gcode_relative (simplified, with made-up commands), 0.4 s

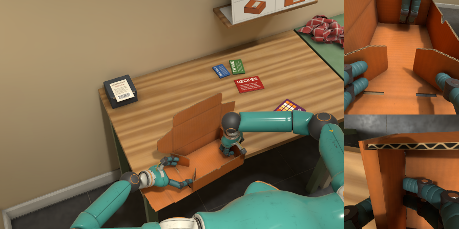R 504 -46 27, 17 -14 -97, -40 89 -20, 4, tips 0 -13 145, 12 8 145, -12 7 145. L 421 171 49, 35 -81 -46, -92 -40 0, 84, tips 0 51 145, 12 -50 147, -12 -50 147. Base. Camera -387 298 1364, 64 -8 -77, -14 -99 -2

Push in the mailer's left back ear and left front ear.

T1 G91 G1 X0.0 Y0.0 Z0.0 A0.0 B0.0 C0.0 S0.0
T2 G91 G1 X18.3 Y-41.0 Z-0.3 A0.0 B0.0 C0.0 S87.8
T2 M100 (thumb) 0.0 1.0 0.1
T2 M100 (index) 0.0 -1.2 0.0
